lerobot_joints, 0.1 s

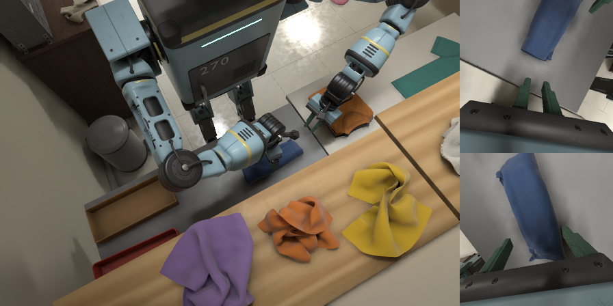R joints 86 9 -110 104 66 -72 19, 314 19 71, 4 2 -100, 99 -11 3, 95. L joints 92 62 -123 126 64 -39 -5, 296 216 75, 4 -37 -93, -97 -25 6, 22. Torso joints 499. Base. Camera 610 -234 1045, -35 13 -93, 47 88 -6
{"right_j1.pos": 86.4, "right_j2.pos": 8.7, "right_j3.pos": -110.3, "right_j4.pos": 104.3, "right_j5.pos": 66.1, "right_j6.pos": -72.4, "right_j7.pos": 18.9, "right_grip.pos": 86, "left_j1.pos": 92.1, "left_j2.pos": 62.3, "left_j3.pos": -123.2, "left_j4.pos": 126.1, "left_j5.pos": 64.2, "left_j6.pos": -39.3, "left_j7.pos": -4.8, "left_grip.pos": 20, "t1.pos": 498.6, "forward.pos": 0.0, "left.pos": 0.0, "turn_left.pos": 0.0}

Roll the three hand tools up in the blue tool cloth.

{"right_j1.pos": 86.8, "right_j2.pos": 6.5, "right_j3.pos": -110.1, "right_j4.pos": 99.9, "right_j5.pos": 70.0, "right_j6.pos": -71.9, "right_j7.pos": 10.2, "right_grip.pos": 86, "left_j1.pos": 92.3, "left_j2.pos": 62.2, "left_j3.pos": -122.0, "left_j4.pos": 123.6, "left_j5.pos": 72.2, "left_j6.pos": -39.8, "left_j7.pos": -17.2, "left_grip.pos": 20, "t1.pos": 498.2, "forward.pos": 0.1, "left.pos": 0.0, "turn_left.pos": 0.0}
